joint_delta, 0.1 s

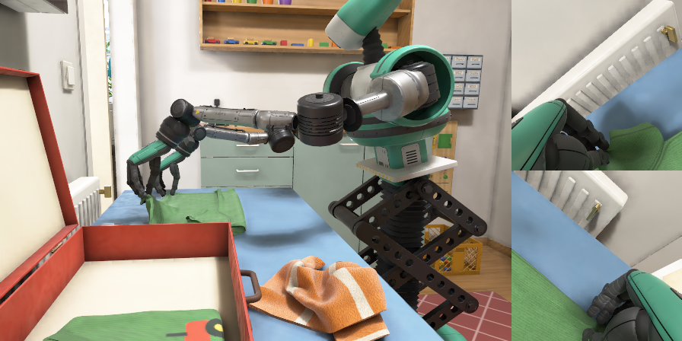R joints 64 20 -42 67 28 -68 28, 704 -158 16, -5 0 -100, 100 1 -5, 13, tips 15 32 124, 21 61 126, 4 60 125, -13 61 122, -28 62 109. L joints 86 27 -71 65 48 -63 41, 728 146 85, 0 0 -100, -100 -1 0, 0, tips 16 -41 125, 22 -54 127, 4 -50 125, -12 -47 122, -28 -49 109. Torso joints 160. Base. Camera 579 1138 304, -12 -98 -17, -99 13 1

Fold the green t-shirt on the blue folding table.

R494504500510499497503492t500504500i500494500m500495500r500495500l500496500 L500499500499500500499500t505458475i496526487m501510494r500500500l500499500 B500500500
